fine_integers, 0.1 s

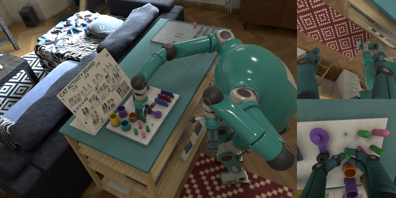R 558 137 864, 4 6 -100, 48 88 7, 4, tips 0 -11 144, 12 10 146, -12 10 146. L 241 378 1008, 0 0 -100, 0 -100 0, 126, tips 0 75 145, 12 -74 147, -12 -74 147. Base. Camera 342 1013 1923, 13 -68 -72, -99 -4 -14
55766,13732,86423,7711,30164,1051,359,0,-1074,14415,1152,1033,14581,-1152,957,14603,24063,37769,100757,31412,1,44,12610,0,7513,14545,1151,-7403,14656,-1152,-7404,14656,0,0,0

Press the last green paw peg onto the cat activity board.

55793,13719,85271,7711,30164,1045,0,0,822,13430,1152,-730,13724,-1152,-722,13806,24150,37811,100738,31410,3,32,12610,0,7514,14545,1151,-7403,14656,-1151,-7404,14656,-8,-15,1
